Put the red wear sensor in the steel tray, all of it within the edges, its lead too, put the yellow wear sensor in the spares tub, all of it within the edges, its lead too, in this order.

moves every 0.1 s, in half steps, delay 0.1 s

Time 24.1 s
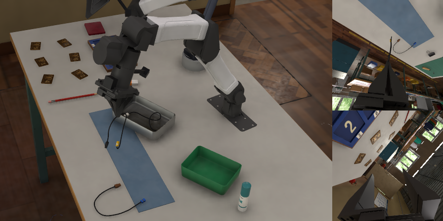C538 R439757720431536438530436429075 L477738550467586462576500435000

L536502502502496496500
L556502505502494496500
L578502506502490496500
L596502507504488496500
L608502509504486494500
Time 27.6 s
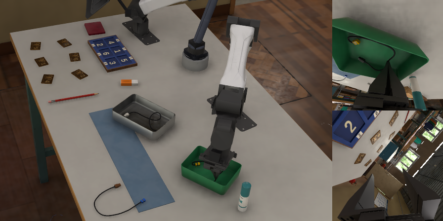C538 R439757720431536438530436429075 L553783535488593464590495457000

hold
hold
hold
hold
hold
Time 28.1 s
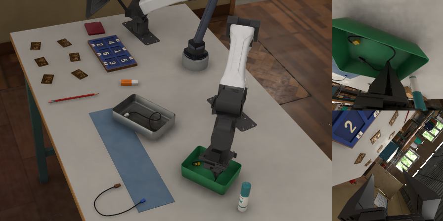C538 R439757720431536438530436429075 L553783535488593464590495457000

hold
hold
hold
L500502500500500500532
hold
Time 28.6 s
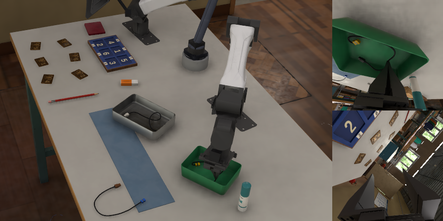C538 R439757720431536438530436429075 L553783535488593464590495457002

hold
hold
hold
hold
L498490500
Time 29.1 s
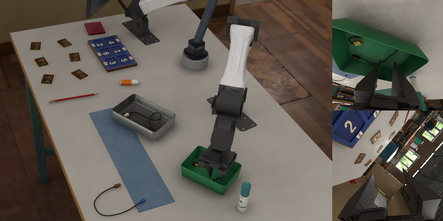C538 R439757720431536438530436429075 L553783535488593464590495457032

L498476500
L496448502
L494424506
L493404514
L497398524500500500521
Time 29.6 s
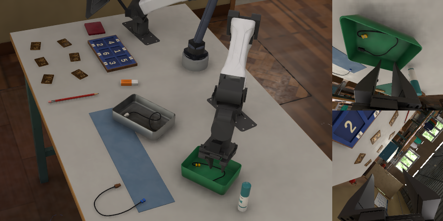C538 R439757720431536438530436429075 L552772535488592464590495457032

L504402544
L511412563500500500533
L516424573
L517438569500500500506
L511456553
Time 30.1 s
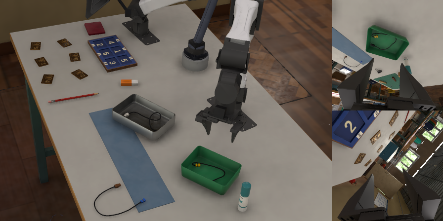C538 R439757720431536438530436429075 L553752547488592464590495456075

L508472536
L505484518
hold
hold
hold
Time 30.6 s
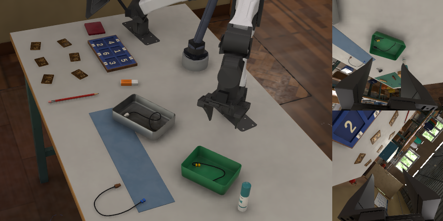C538 R439757720431536438530436429075 L555747554488592464590495456075

hold
hold
hold
hold
hold
